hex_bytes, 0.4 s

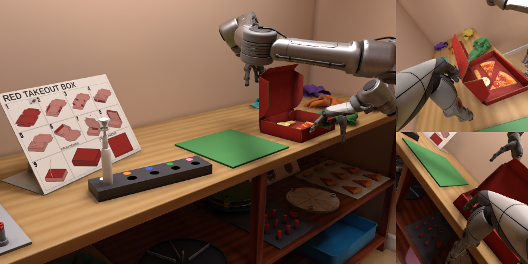R 489 448 1401, -15 98 15, -89 -19 41, 71, tips 9 -9 133, 17 110 134, 7 47 80, -11 43 71. L 232 268 1565, 12 98 -12, -66 -1 -75, 83, tips 10 -1 134, 24 -101 135, 6 -100 136, -11 -101 132. Base. Camera 1360, 0 30 96, 100 0 0

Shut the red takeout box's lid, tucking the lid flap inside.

8068138028037FD80E5008008008008008008008008008008008008007DB7FD8A37FB83E80D31F800800800800800800800800800800800800800800800
